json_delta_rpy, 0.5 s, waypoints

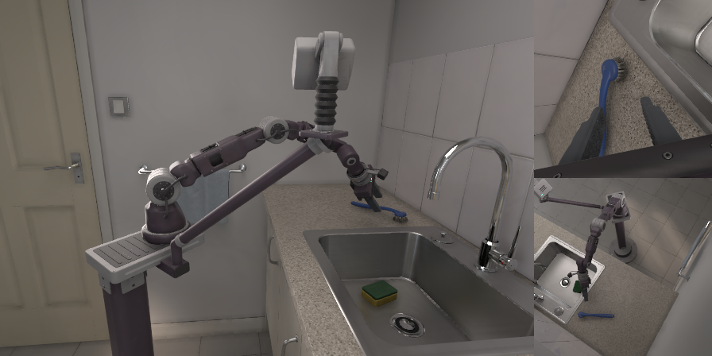R 714 -370 1000, 68 -19 -71, -73 -25 -63, 47. Camera -315 -684 1359, 76 60 -27, 62 -78 2

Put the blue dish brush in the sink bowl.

{"arm": {"position": {"x": 62.4, "y": 31.7, "z": 3.5}, "rotation": {"roll": 11.2, "pitch": -11.9, "yaw": -20.4}, "grip": 0.35}}
